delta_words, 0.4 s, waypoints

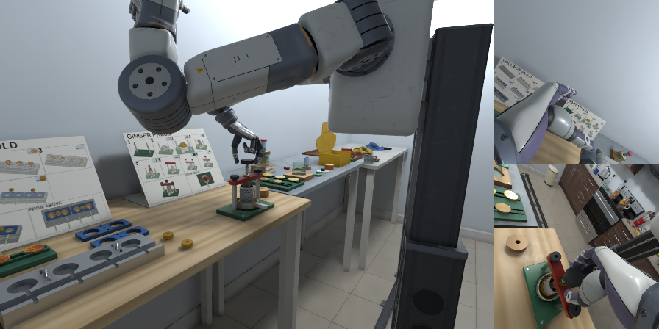R 1 181 1010, 0 100 -1, 100 0 4, 51, tips 15 14 124, 24 79 125, 7 80 125, -10 40 66, -22 39 59. L -219 -237 816, 17 34 92, 98 -9 -15, 96, tips 15 12 123, 21 -106 124, 4 -106 125, -13 -107 122, -28 -104 102. Base. Camera 368, 0 19 98, 100 -1 0

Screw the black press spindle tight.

R right 1 ccw 52 open 1t500500500i500500500m500499500r500500500l501499499 L right 1 B500500499
